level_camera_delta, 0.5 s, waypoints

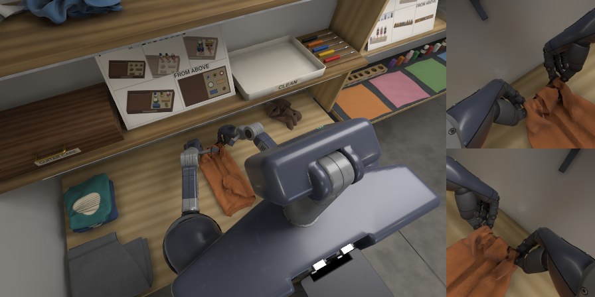R -21 989 687, -26 97 -2, -67 -16 72, 1, tips 16 38 125, 22 55 127, 5 55 126, -13 47 122, -28 49 109. L -124 989 631, 16 97 20, 26 16 -95, 2, tips 15 -37 125, 23 -54 127, 4 -54 126, -12 -47 122, -27 -49 109. Base. Camera 1063, -1 84 55, 100 1 0

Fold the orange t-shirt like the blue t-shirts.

R524477457509500510499t504540478i497476488m500488494r500500501l500500500 L519477453513500503498t502479492i497514495m500508496r500500500l500500500 B500500500
